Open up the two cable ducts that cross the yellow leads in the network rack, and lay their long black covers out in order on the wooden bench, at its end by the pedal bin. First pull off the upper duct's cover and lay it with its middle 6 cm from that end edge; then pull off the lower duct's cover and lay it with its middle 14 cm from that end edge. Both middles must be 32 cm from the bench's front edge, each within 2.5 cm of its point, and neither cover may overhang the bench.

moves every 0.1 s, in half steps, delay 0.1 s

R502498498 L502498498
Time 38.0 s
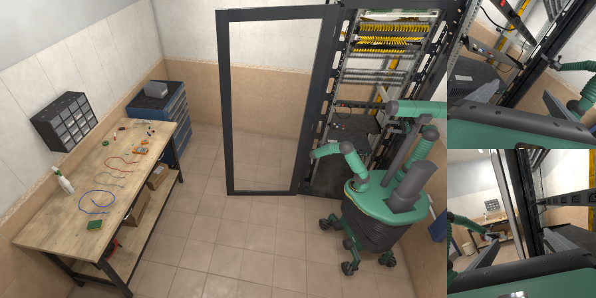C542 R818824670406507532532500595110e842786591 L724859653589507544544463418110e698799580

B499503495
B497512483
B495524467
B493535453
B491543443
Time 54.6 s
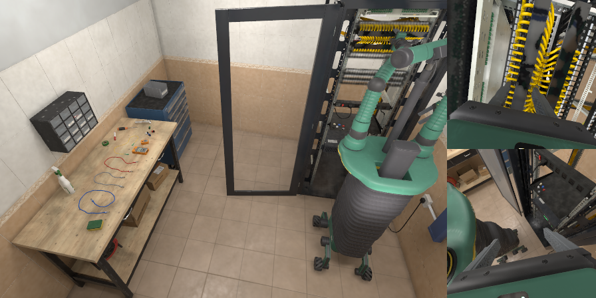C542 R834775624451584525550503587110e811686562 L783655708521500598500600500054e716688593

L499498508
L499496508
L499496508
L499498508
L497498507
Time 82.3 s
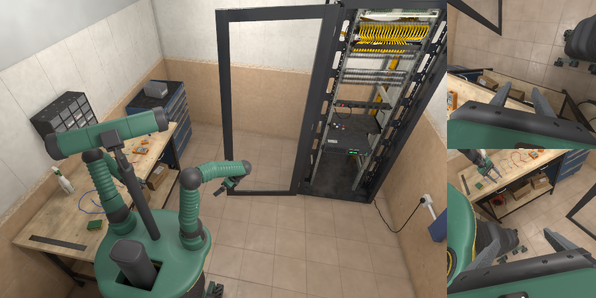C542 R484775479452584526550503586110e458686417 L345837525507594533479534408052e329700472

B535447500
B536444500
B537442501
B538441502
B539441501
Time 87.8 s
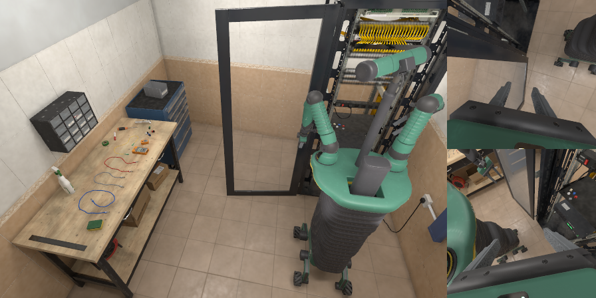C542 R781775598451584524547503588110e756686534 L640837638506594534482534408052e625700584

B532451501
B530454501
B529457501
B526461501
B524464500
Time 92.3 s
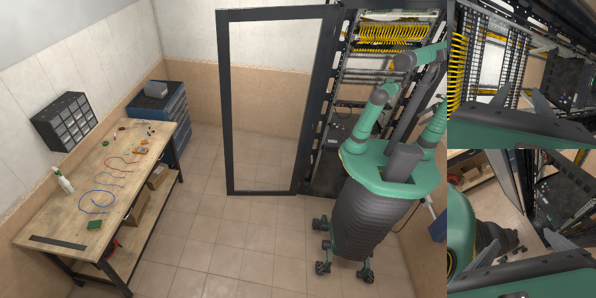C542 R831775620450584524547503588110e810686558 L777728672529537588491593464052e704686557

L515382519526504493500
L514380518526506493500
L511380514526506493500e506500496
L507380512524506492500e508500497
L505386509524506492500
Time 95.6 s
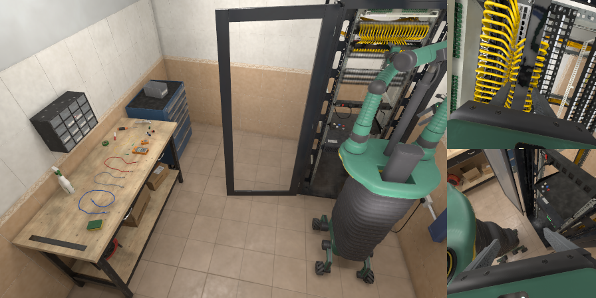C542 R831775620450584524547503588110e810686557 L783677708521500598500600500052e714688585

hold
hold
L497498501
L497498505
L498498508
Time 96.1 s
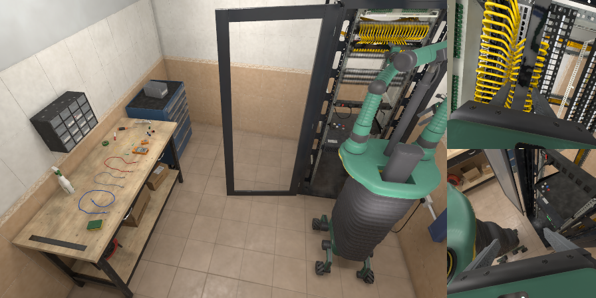C542 R831775619450584524547503588110e810686557 L783677708521500598500600500052e714688586

L498498508
L498496508
L497496507
L497498505
L497498505
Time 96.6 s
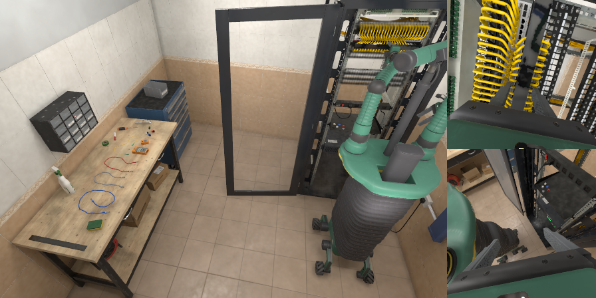C542 R831775620450584524547503588110e810686557 L783677711521500598500600500052e715689588

L498496508
L498496508
L498498508
L499498506
L497496505
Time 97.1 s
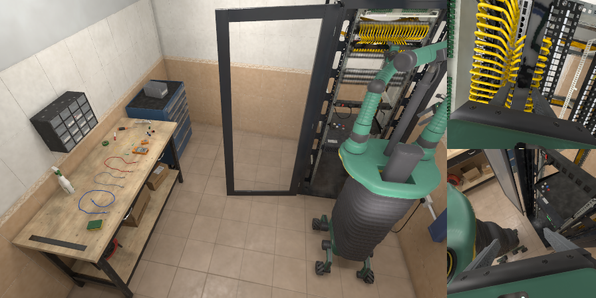C542 R831775620450584524547503588110e810686557 L784677713521500598500600500052e716690591

L497496507
L495496497
hold
hold
hold
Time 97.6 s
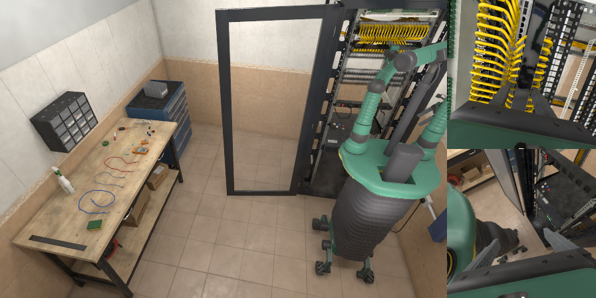C542 R831775619450584524547503588110e810686557 L784677714521500598500600500052e716690591

hold
hold
L496498498500500500460
L496498498500500500460
L495498497500500500490
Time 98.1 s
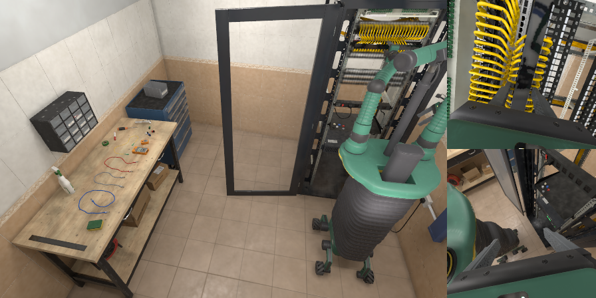C542 R831775620450584524547503588110e810686557 L784677714521500598500600500052e716690591

L495496497500500500490
L496494498500500500461
L496494498
hold
hold
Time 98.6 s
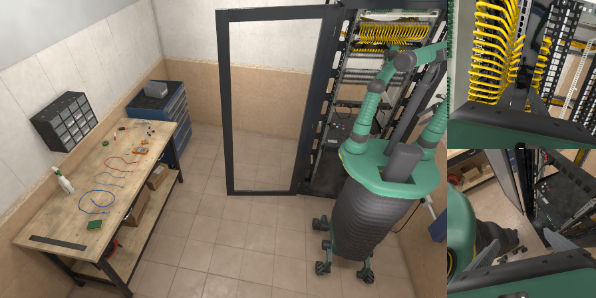C542 R831775620450584524547503588110e810686557 L784677714521501598500600500036e716690591

L495494496
L493494488
L493494479
L491494469
L487494458
L485494444
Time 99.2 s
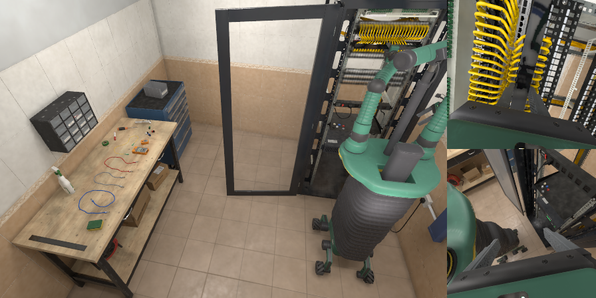C542 R832776621450584523547503588110e810686557 L784677714521501598500600500035e715689589

L482492431
L481494429
L483502430
L485504426
L486506420
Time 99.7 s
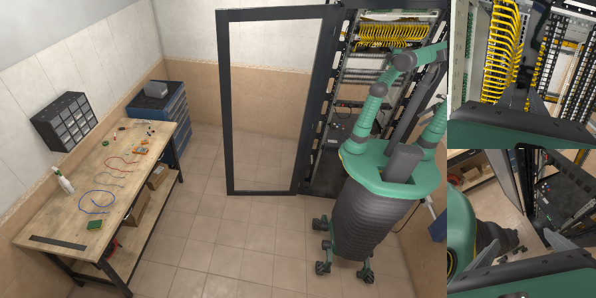C542 R831775619450584524547503588110e810686557 L780677696521500598500600500035e711686575

L486516413496500500500
L488534414491500500500
L490560429486498502500
L490586451480498504500
L493604474476498504500
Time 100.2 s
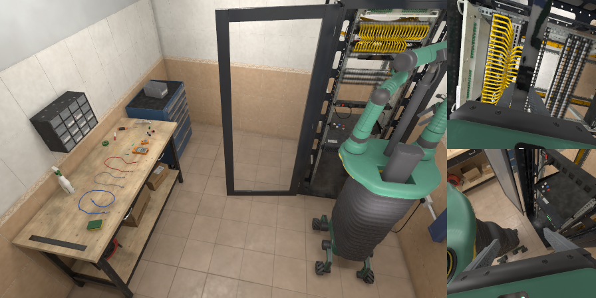C542 R831775619450584524547503588110e810686558 L777687674521507598499600494035e704687555

L494612486473500505500
L492612489475500506500
L487610485475500506500
L483610481476500504500
L479608479476498504500
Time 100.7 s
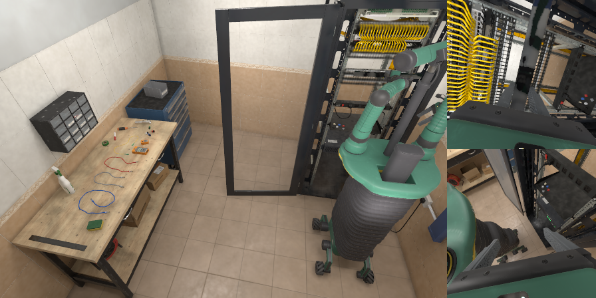C542 R831775620450584523547503588110e810686558 L776714671520527594494596474035e704687555

L477608478476498504500
L477606478476500504500
L474606476476500504500
L469604476476500504500
L465602476478500505500
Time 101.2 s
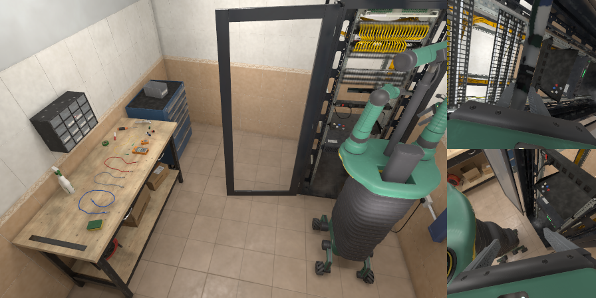C542 R831775620450584524547503588110e810686558 L770744666518547587491588454035e703686556

L464602478478500505500
L463604480476498504500
L461604483476498504500
L459602489478500505500
L458600495478500505500
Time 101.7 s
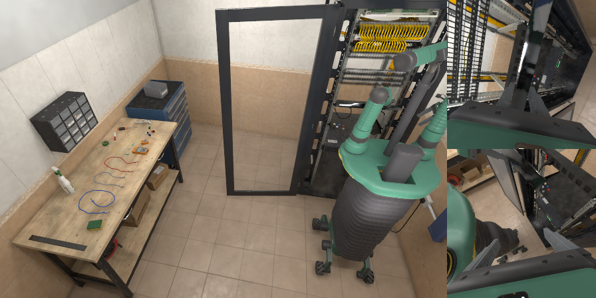C542 R831775619450584524547503588110e810686558 L761772661515564575488576437035e706686562

L453598501478500505500
L448596506478500505500
L439590511479500503500
L430582511481498502500
L420572510483498503500
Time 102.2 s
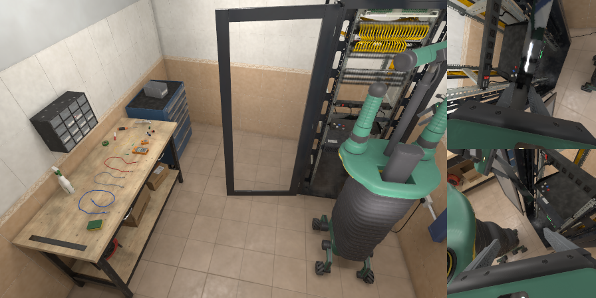C542 R831775620450584524547503588110e810686557 L747801663512580559485560421035e710687582

L414564507485500504500
L408558507488500503500
L403552502488500503500
L401548499488500503500
L401546494490500502500
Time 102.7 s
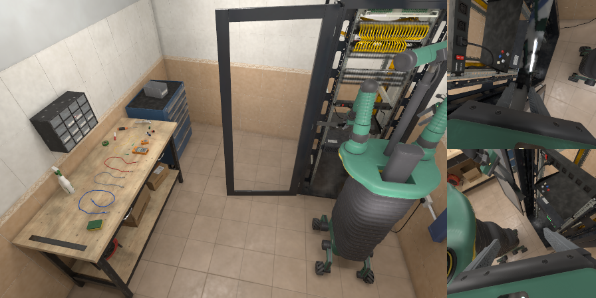C542 R831775620450584524547503588110e810686557 L726816665509587548484549414035e705690594

L401546488490500502500
L403546480488500503500
L404546473488500503500
L414542472490500502500
L433534478492498503500
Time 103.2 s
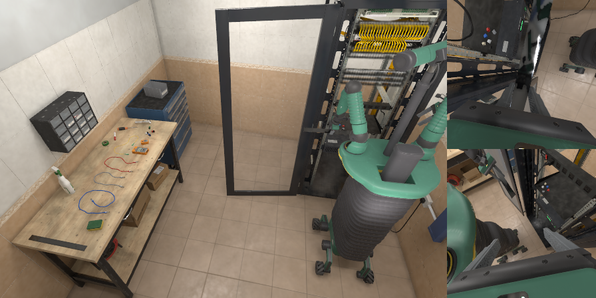C542 R831775620450584524547503588110e810686557 L701830662508592538483539410035e686696603

L452524485494498504500
L471514491495500502500
L485506495
L495500497
hold
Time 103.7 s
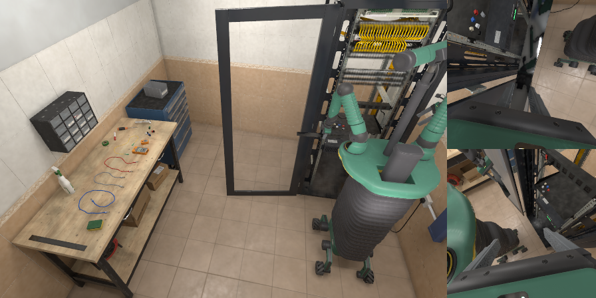C542 R831775620451584524547503588110e810686557 L689836659507594533483534408035e679700606

hold
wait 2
L503496499
L505496498
hold
hold
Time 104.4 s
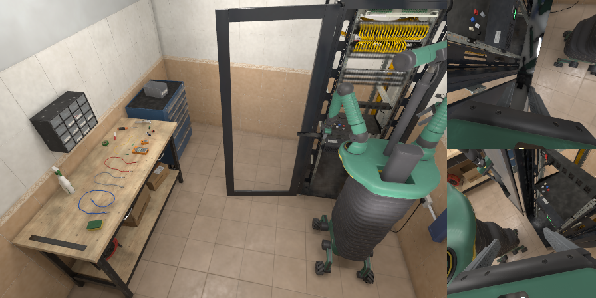C542 R831775620451584524547503588110e810686557 L690836659507594533482534408035e679700606

hold
B499501500
B497504500
B495509500
B492514500
B488518500
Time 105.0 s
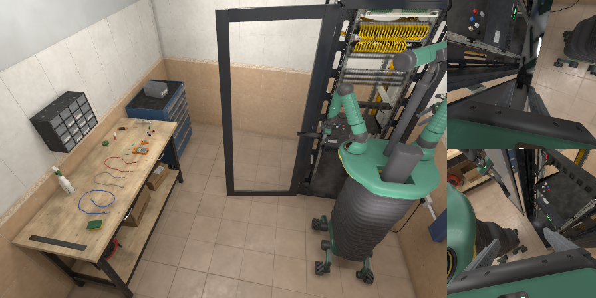C542 R830776619450583523547503588110e808686557 L688836658506594533482534408035e677700605

B485523500
B482528500
B479532500
B477535500
B475539501
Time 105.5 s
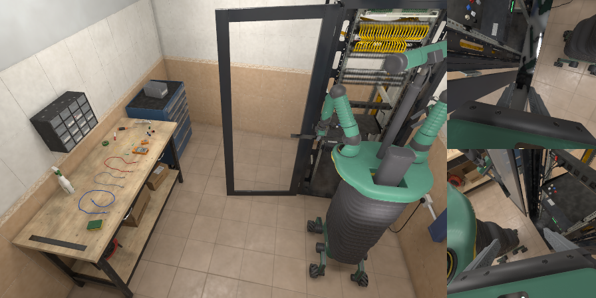C542 R814775613450584523547503588110e792686550 L673836652507594533482534408035e661700599

B472543501
B470546500
B469549500
B467552500
B465554500
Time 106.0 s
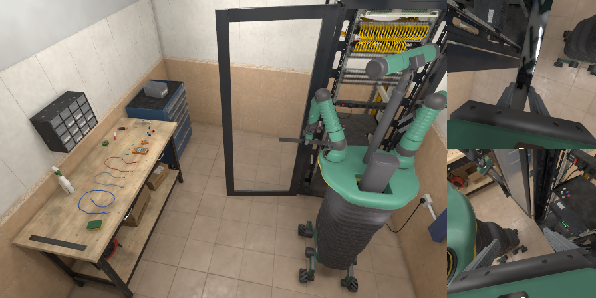C542 R787775602450584523546503589110e766686539 L646836641506594533483534408035e635700588

B463556501
B462558501
B462559500
B462560500
B461561500
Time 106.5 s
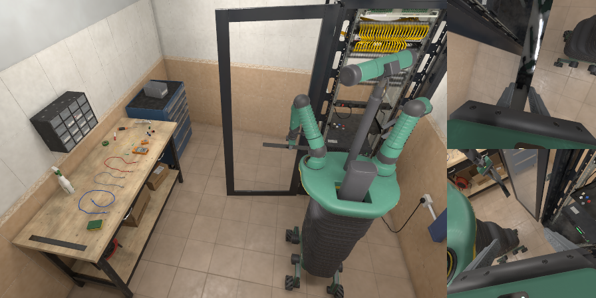C542 R752775587450584523546503589110e731686525 L611836626507594533483534408035e600700573

B461561501
B461560501
B461559500
B462558500
B463557500
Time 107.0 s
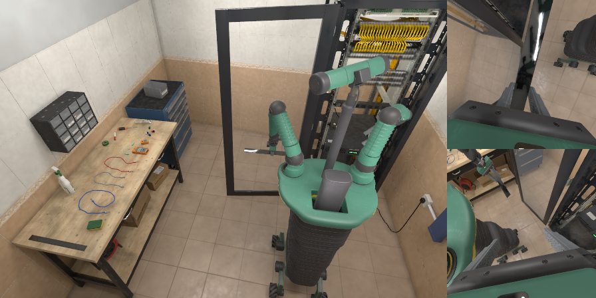C542 R714775572450584523546503589110e694686510 L573836611507594533483534408035e563700558

B465555500
B466553501
B467551501
B469548500
B471545500
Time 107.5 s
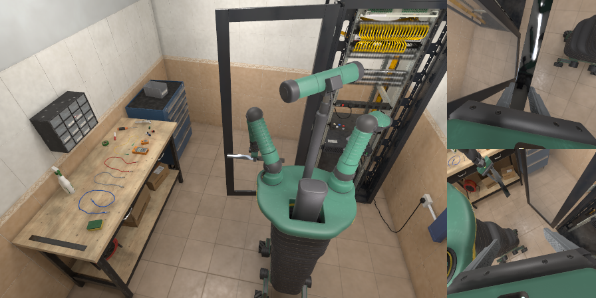C542 R680775559450584523546503589110e660686497 L539836597507594533483534408035e529700544

B473541500
B476538500
B479534501
B481529501
B484525500
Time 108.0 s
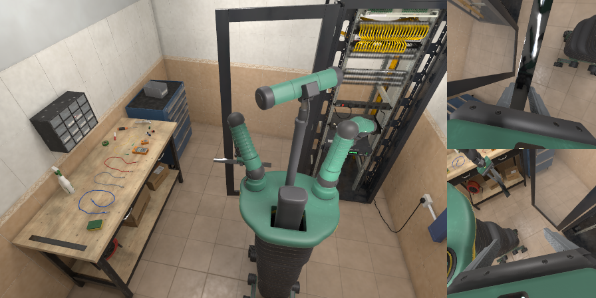C542 R655775549451584523546503589110e636686487 L514836587507594534483534408035e505700534

B487521500
B489516500
B492511500
B496507500
hold
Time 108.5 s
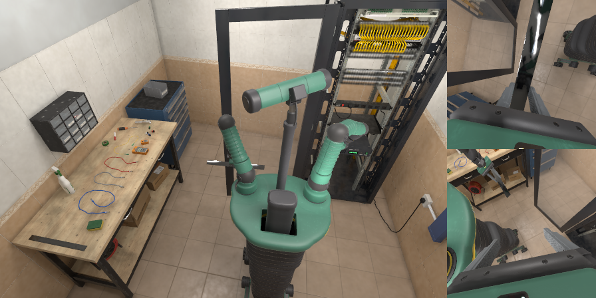C542 R643775543451584523546503589110e624686482 L502836582507594534483534408035e492700529

B498503500
B495507500
B492513500
B489518500
B486522500
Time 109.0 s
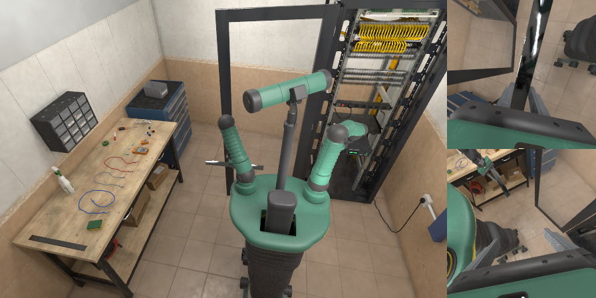C542 R642776543450583523546503589110e620686480 L500836581506594533483534407035e489700527

B484527500
B481531500
B478535500
B476538500
B474541499
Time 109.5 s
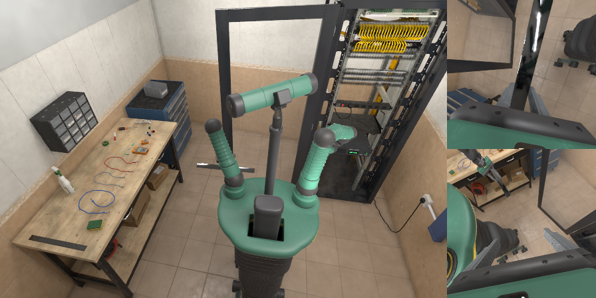C542 R623775536450584523546503589110e602686473 L482836574506594533483534407035e471700520

B471545499
B469549500
B468552500
B467554500
B465556500
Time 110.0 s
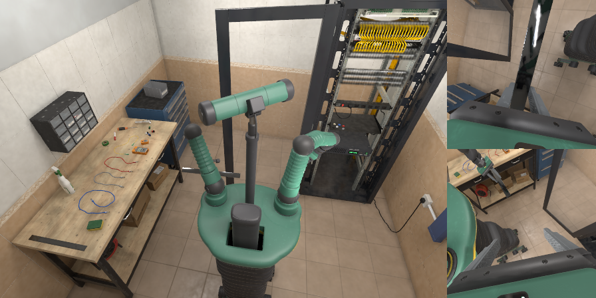C542 R596775524450583523546503589110e574686461 L454836562506594534483534408035e443700509

B463558500
B463559500
B463560500
B462561500
B461561500
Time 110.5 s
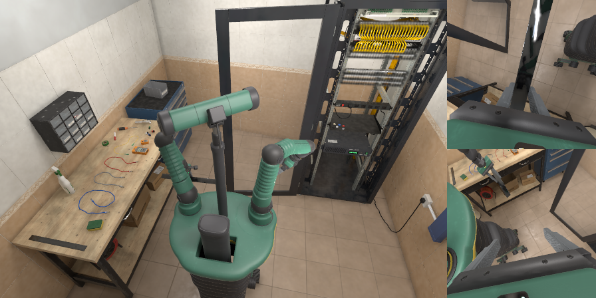C542 R560775510450584523546503589110e539686447 L418836548507594534483534408035e408700495

B462561500
B462560500
B462560500
B463559500
B465557500
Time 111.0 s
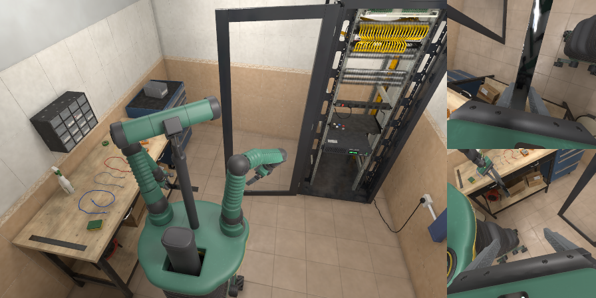C542 R522775495450584523546503589110e502686433 L381836533507594533483534408035e370700480

B466555500
B467553499
B469550499
B470547500
B472544500
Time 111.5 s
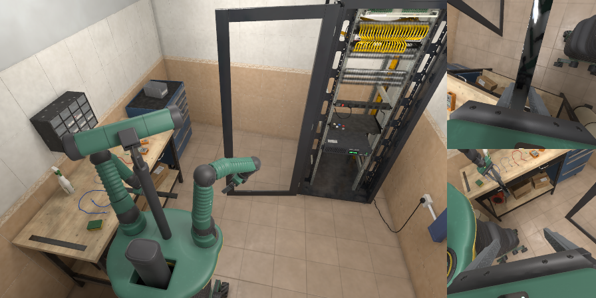C542 R485775480451584523546503589110e463686417 L344836519507594533483534408035e332700465

B475540500
B477536500
B479533500
B482529500
B485524500
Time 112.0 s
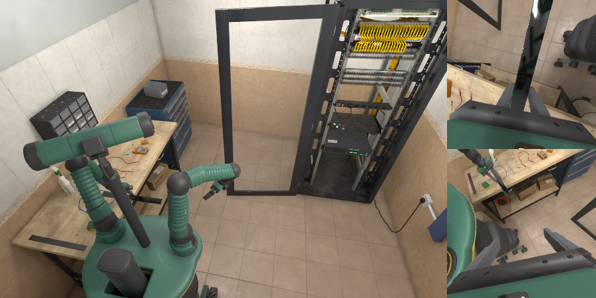C542 R464775472451584523546503589110e445686410 L323836511507594533483534408035e314700458

B488519500
B491515500
B493511500
B496506500
hold
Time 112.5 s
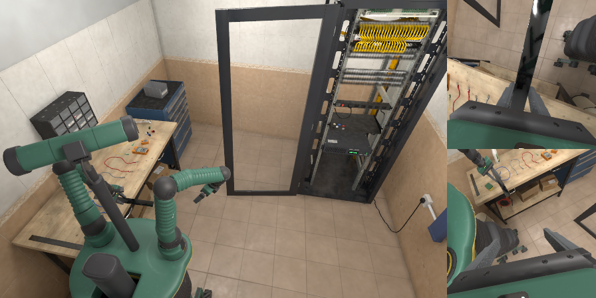C542 R453775468451584523546503589110e434686406 L312836506507594533483534408035e303700453

hold
hold
hold
hold
hold
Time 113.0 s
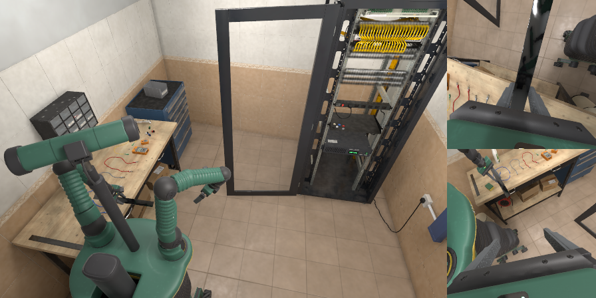C542 R454775468450584523546503589110e433686405 L312836506506594533483534408035e302700453

hold
hold
hold
hold
L470502497497500501500
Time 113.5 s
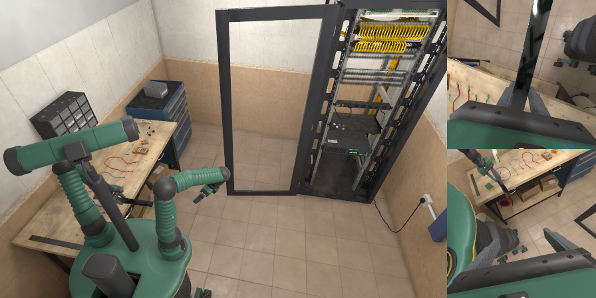C542 R453775467450584523546503589110e433686405 L312836506507594533483534408035e302700453

L437506496
L413510495496500500500
L398514495495500502500
L392516494493500501500
L391514495493500501500
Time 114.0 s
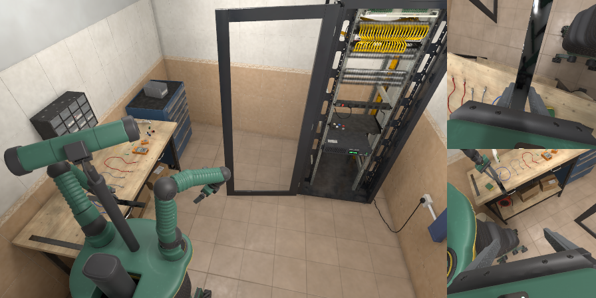C542 R454775467450584523546503589110e433686405 L295839506506595530482531406035e293703452

L393514496494500504500
L394514495494500504500
L394514493494498504500
L393514490494498504500
L395516487494500504500
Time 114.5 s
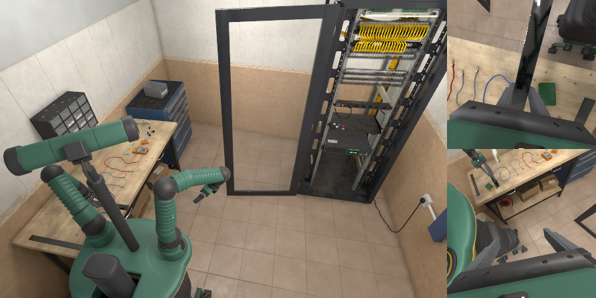C542 R453775467450584523546503589110e433686405 L266844505505597524482524405035e282711452

L395516482492500503500
L397518478492500503500
L398520472492500503500
L402522463491500505500
L405522453489500504500
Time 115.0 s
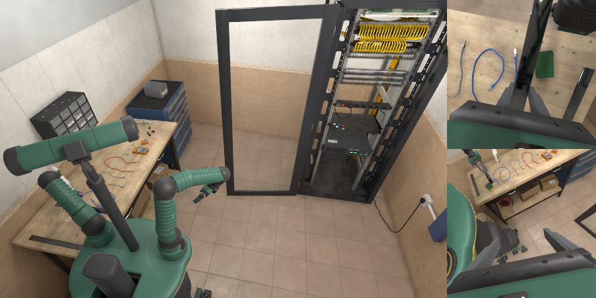C542 R453775467450584523546503589110e433686405 L238850501504599516482517403035e272723453

L412524443489502504500
L419526434489502504500
L425532425488500505500
L432536429489500504500
L447540440489502504500
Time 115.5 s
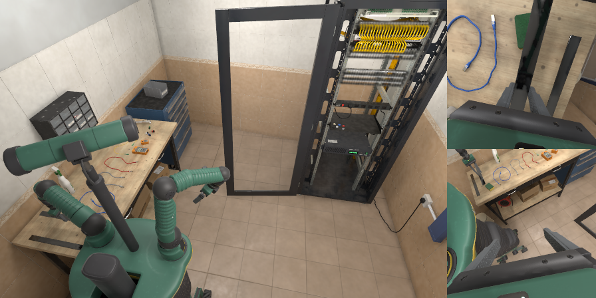C542 R453775467450584523546503589110e433686405 L214858486502600506480506402035e263737451

L463546457492502503500
L479554474
L491558487
L498556495
L502550496
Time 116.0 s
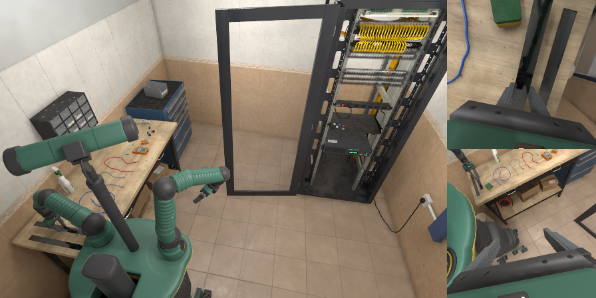C542 R453775467450584523546503589110e433686405 L205872476501600500479500402035e258753449

L501536498
L501522498
L503514499
L503510499
hold
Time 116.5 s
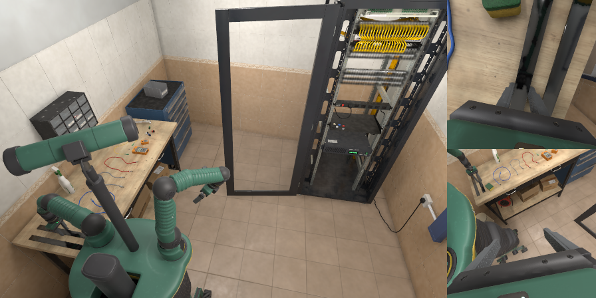C542 R453775467450584523546503589110e433686405 L204882476500600500479500402035e257761449

hold
hold
L501498498500500500517
hold
hold
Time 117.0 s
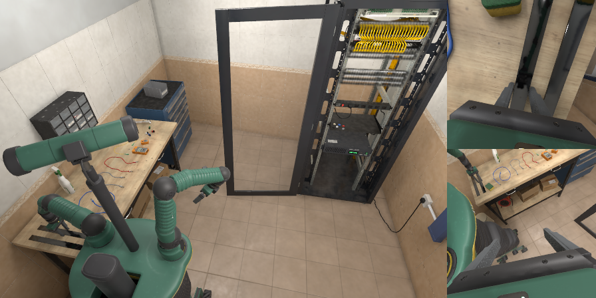C542 R453775467450584523546503589110e433686405 L205883476500600500479500402046e257762450

hold
L502492496
L502470496
L502440496e501448494
L508414497e504424491
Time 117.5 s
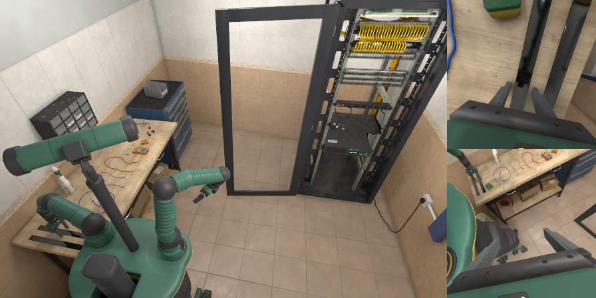C542 R453775467451584523546503589110e433686405 L204879476500600500479500402052e257760450

L515400496499500502500e512410493
L530400493
L546404489501500503500
L558410486500500504500
L565414485500500504500
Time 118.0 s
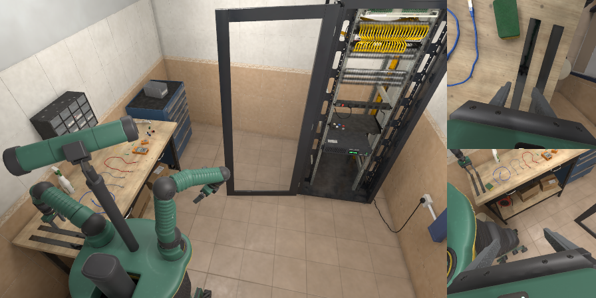C542 R453775467450584523546503589110e433686405 L211855475497600501479500402052e262735447

L567416486500500504500
L565418485500500504500
L565422485501500503500
L563426484501500503500
L551440487501500503500
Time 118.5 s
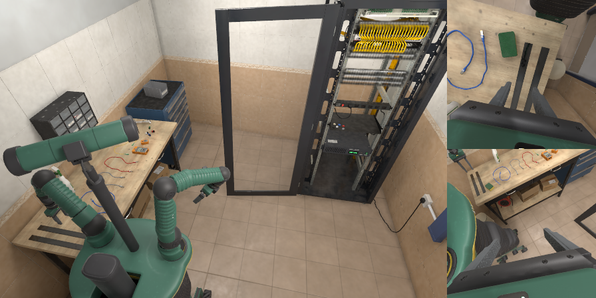C542 R453775467450584523546503589110e433686405 L228834471492600502479500402052e278710444

L536456491499500502500
L523472494
L513482495
L505490498
hold
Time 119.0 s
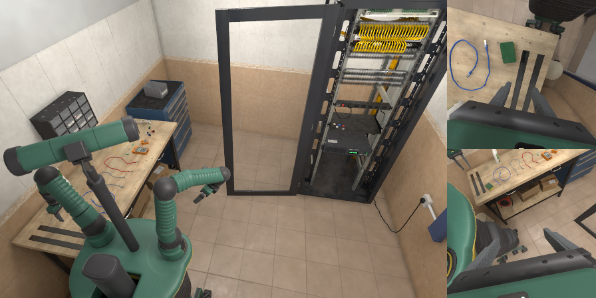C542 R453775467450584523546503589110e433686405 L236825470490600502479499402052e288701440

hold
hold
hold
hold
hold
